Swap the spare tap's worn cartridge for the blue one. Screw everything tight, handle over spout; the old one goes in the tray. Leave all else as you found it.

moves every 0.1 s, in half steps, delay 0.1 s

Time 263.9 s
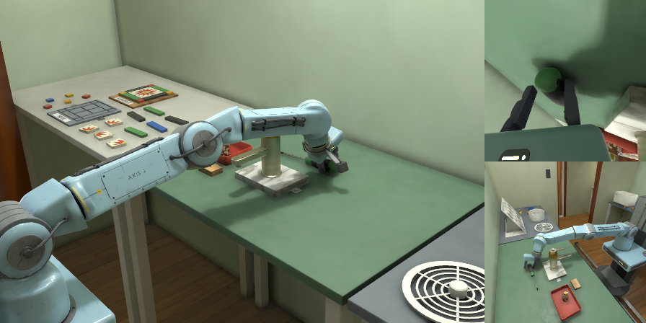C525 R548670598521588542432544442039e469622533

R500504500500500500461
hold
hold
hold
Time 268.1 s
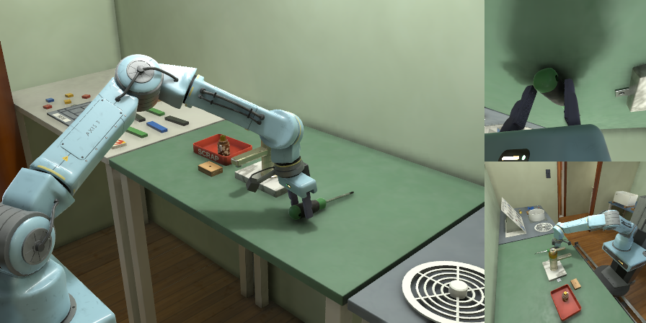C525 R525669544518598501455507589047e440589545

hold
R500494500
R500484500e493498502
R498464499
R496444501500500500525
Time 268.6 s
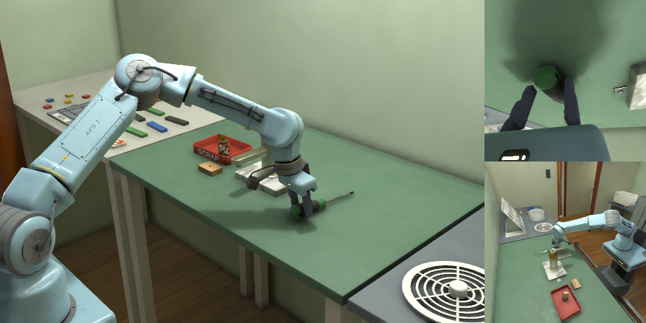C525 R525665544517598500455508589047e439588545

R490420499
R485404500
R484400499e472456481
R484408499
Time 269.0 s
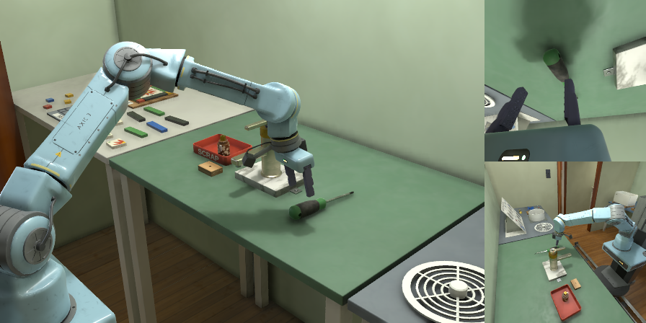C525 R522647544518598501455507589072e433578541

R487434500
R492458498
R498482501
hold
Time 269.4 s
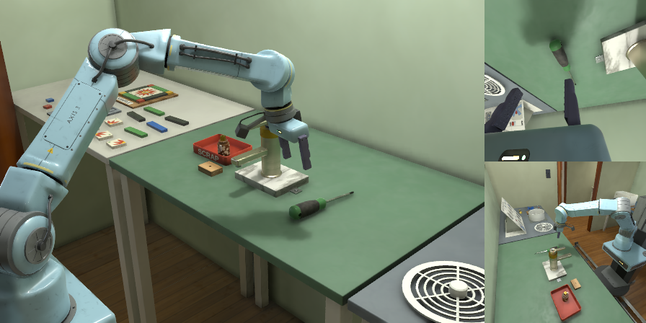C525 R520634544518598501455507589072e430573538

hold
hold
hold
R500500500
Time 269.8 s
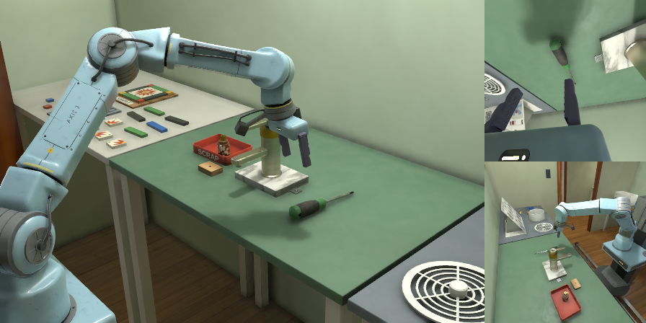C525 R520634544517598501455507589072e430573538

hold
hold
hold
hold
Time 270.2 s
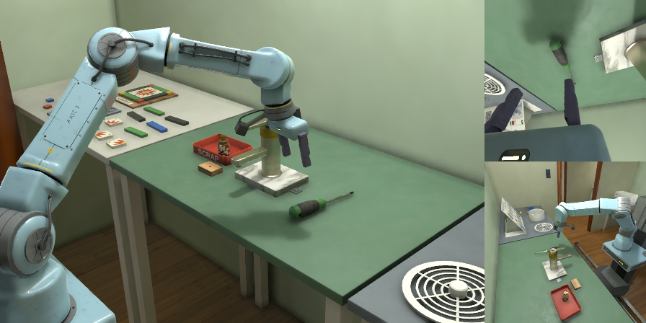C525 R520634544517598501455507589072e430573538

done
